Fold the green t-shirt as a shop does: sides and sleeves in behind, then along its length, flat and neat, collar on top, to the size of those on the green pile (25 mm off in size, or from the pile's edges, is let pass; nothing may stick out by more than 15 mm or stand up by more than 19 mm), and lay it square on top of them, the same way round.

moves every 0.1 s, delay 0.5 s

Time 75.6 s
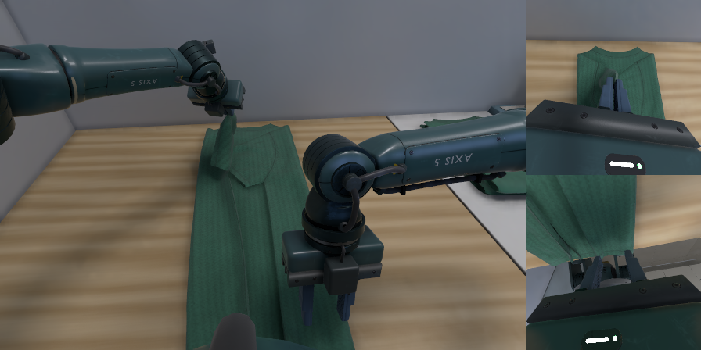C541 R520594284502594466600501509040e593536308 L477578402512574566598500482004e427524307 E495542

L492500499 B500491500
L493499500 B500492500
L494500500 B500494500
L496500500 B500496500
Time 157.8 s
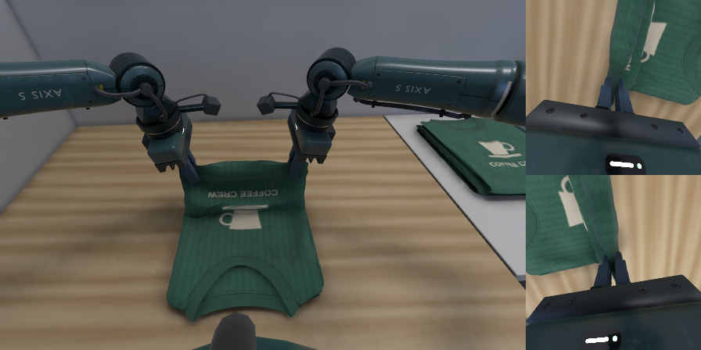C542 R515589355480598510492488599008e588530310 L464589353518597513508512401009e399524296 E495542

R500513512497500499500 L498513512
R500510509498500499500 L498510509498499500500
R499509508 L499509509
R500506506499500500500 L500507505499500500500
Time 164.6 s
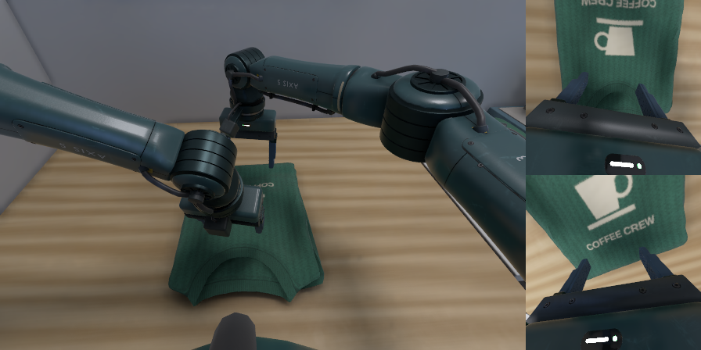C541 R491596369500600499401500511088e545536317 L487595325503593536599501489089e417514301 E495542

R500514500 L500514500e504506503
R500514500 L500514500e503507503
R500513500 L500513500
R500513500 L500514500
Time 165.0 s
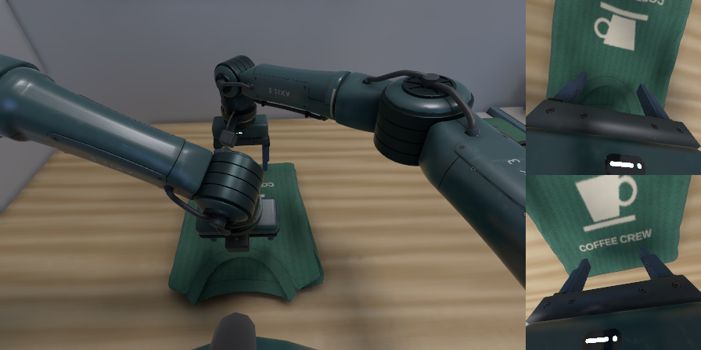C541 R488598367500600501400501497088e543537317 L490598322499593538600500503090e423515304 E495542

R500513500 L500513500
R500508500 L500508500
R500502500501500500497
R500500500501499500509
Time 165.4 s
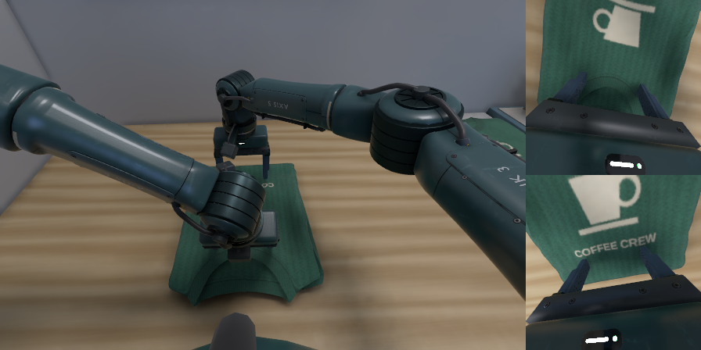C541 R489605367500600500400500497091e543540317 L490604321499593538600500503090e424518305 E495542

hold
hold
hold
hold
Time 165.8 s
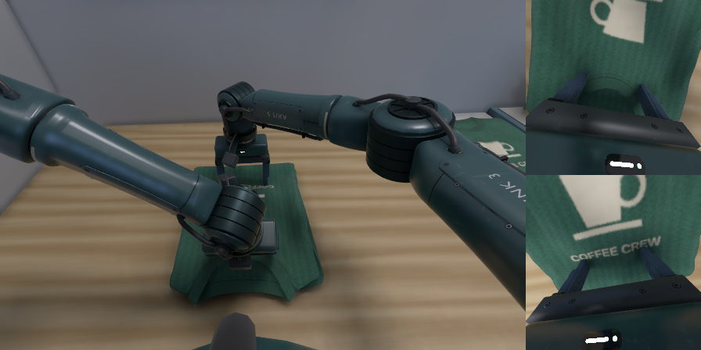C542 R488610367500600500400500497091e543543317 L490609321499593538600500503090e425521306 E495542

R500501500
R500502500 L500502500
R500503500 L500503500
R500503500 L500503500
R500503500 L500502500
R500504500 L500502500
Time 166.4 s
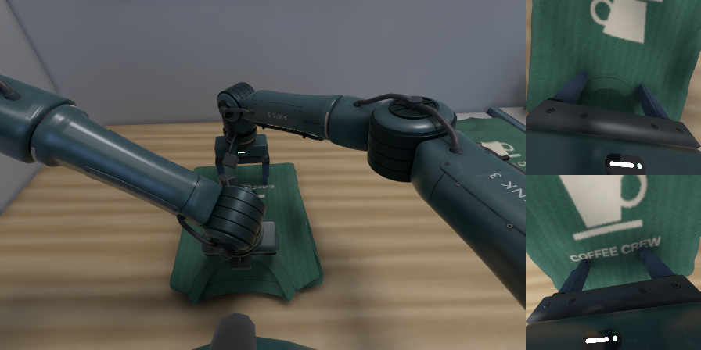C541 R488610367500600501400500496090e543543317 L490609321499593538600500503090e425521306 E495542

L500502500
L500502500
R500503500
L500502500
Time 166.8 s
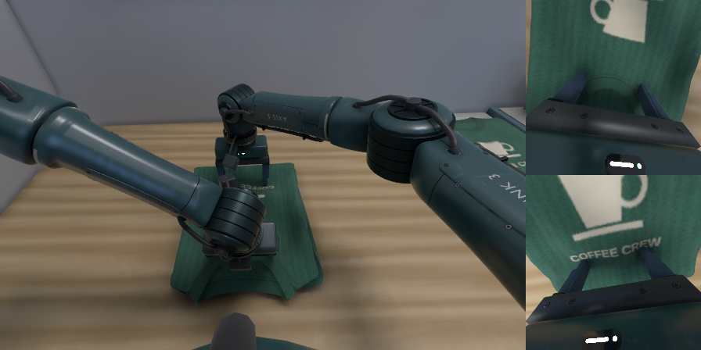C541 R488610367500600501400500496090e543543317 L490610321499593538600500503090e426522306 E495542

hold
L500502501
hold
L500502500
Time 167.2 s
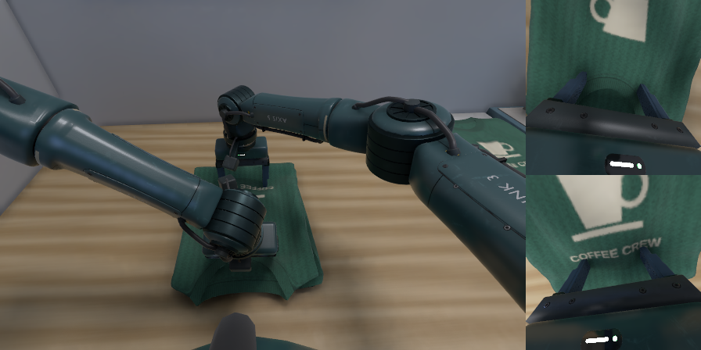C541 R488611367500600501400500496089e542543317 L490611321499593538600500503090e426522306 E495542

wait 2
R500503500
R501503500499501500500 L500503500
R505503499499506500500 L497503499499505499500
R510503497499511500500 L493502498499510499500
R512503497499513500500 L490503498499512499500
R512504496499513500500 L489503498499513500500
R512504495500513500500 L489503498499513500500
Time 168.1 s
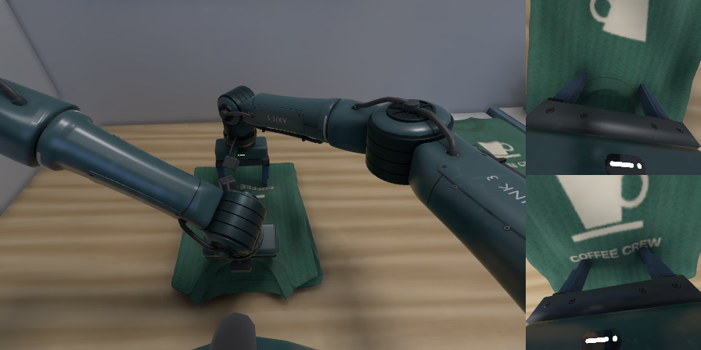C541 R488611367500600501400500496089e542544317 L490611322498592538600500503090e426523306 E495542

R512503495500513500500 L489503499499513500500
R512504495500514499500 L489503499500513500500
R511504494499514499500 L490503500500513500500
R511503493499513500500 L490503500499513499500
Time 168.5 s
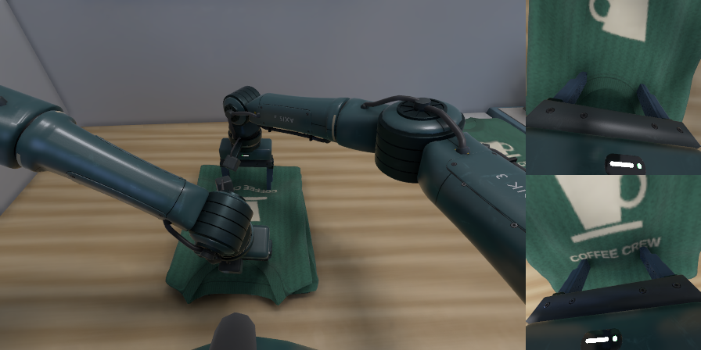C541 R491611366500600500400500509089e546543318 L488611321504593537600500491090e421522305 E495542

R511504493500513500500 L490503501499513499500
R511504492500514500500 L490503501499513500500
R511503492499514500500 L490503501499513500500
R511504491499513500500 L491503502499513500500
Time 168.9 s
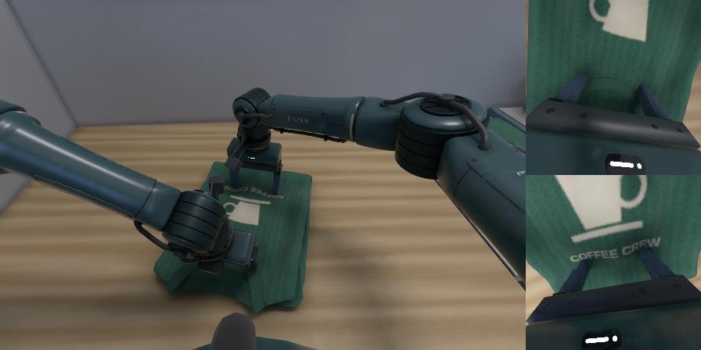C541 R496611364500600500404500528089e553542318 L483611320510593536596500472090e413521302 E495542

R510504491500513500500 L491503503500513500500
R510504490500513500500 L491503503500513500500
R510504490500514500500 L492503503499513499500
R509504490499514500500 L492503504499513499500
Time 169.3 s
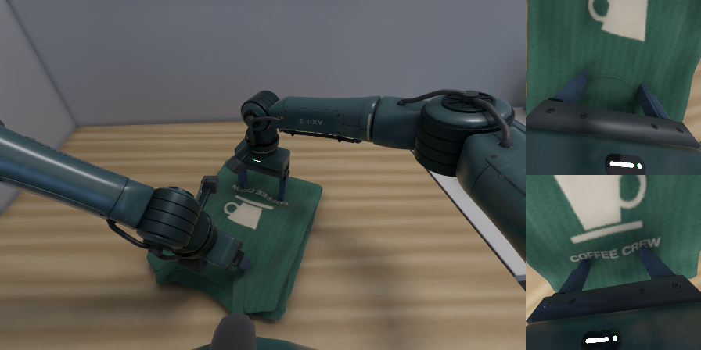C541 R500611361499600500411499546089e559541318 L480611321517593533589500454090e407520299 E495542

R509504489499513500500 L492503505499513500500
R508504488500513500500 L492503505499513500500
R508504488500513500500 L493503505499513500500
R508504488499513500500 L493503506499513500500
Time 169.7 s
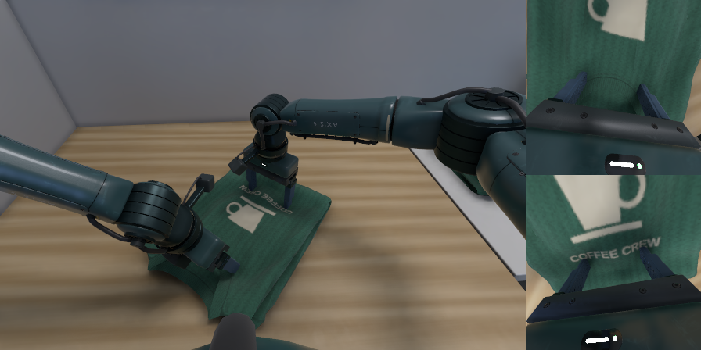C541 R504611357499600500422499562089e565541318 L476611321523593529578500438090e402518296 E495542

R507504488499514500500 L494503506500513500500
R506504487500514500500 L495503506500513500500
R506504487500513500500 L495503506499513500500
R506504487500513500500 L495503507499513500500
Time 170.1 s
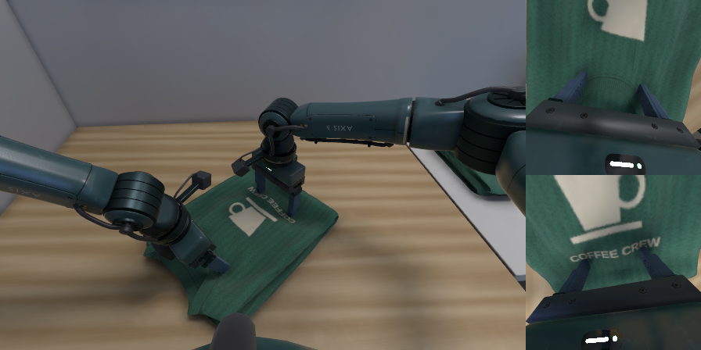C541 R507611353499600500435499576089e571540317 L473611323528593524565500424090e399516293 E495542

R505504487500513500500 L496503507499513499500
R505504486500513500500 L497503507499513499500
R504504486499514500500 L497503507499513500500
R504504486499514500500 L497503507500513500500
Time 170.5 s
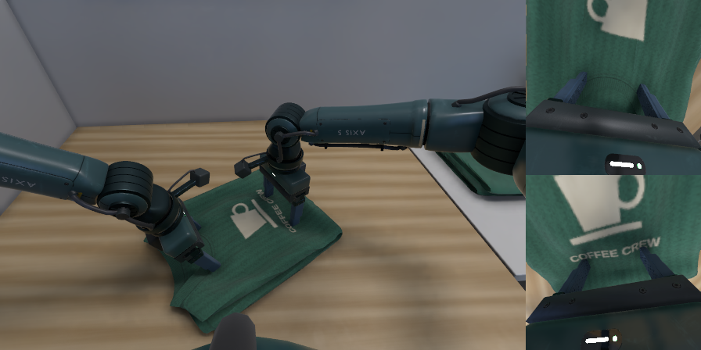C541 R510611348499600500451500587089e575539316 L470611325532593519549500413090e397516292 E495542

R503504485500513500500 L498503507499513500500
R502503485500513500500 L499503507499514500500
R502504486500512500500 L499503507499513500500
R501504491500508500500 L499503504499508500500
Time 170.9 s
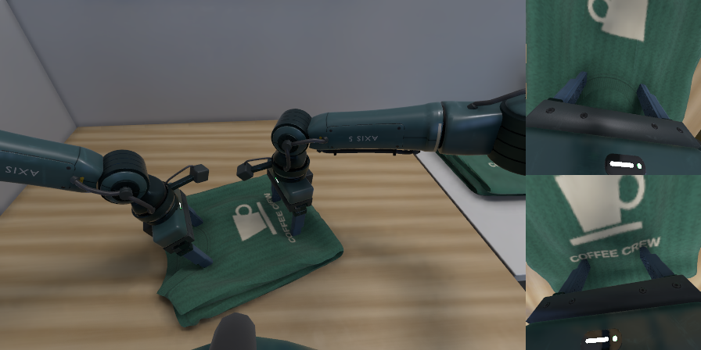C541 R512611343499600500469499595089e579539314 L469611328535593512532500405090e394519291 E495542

hold
hold
hold
hold
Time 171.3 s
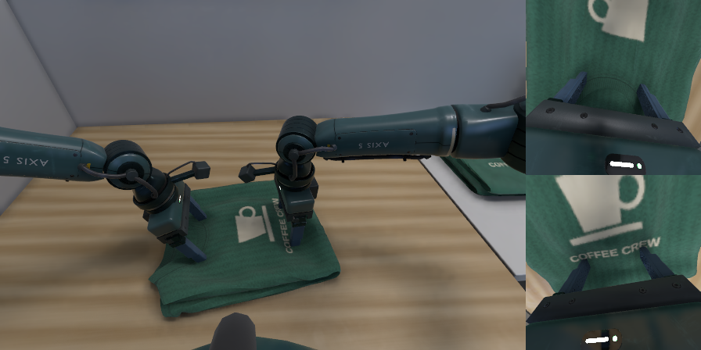C541 R513611337499600500488500599089e582538313 L468611331537593505513500401090e393524292 E495542

hold
hold
hold
hold
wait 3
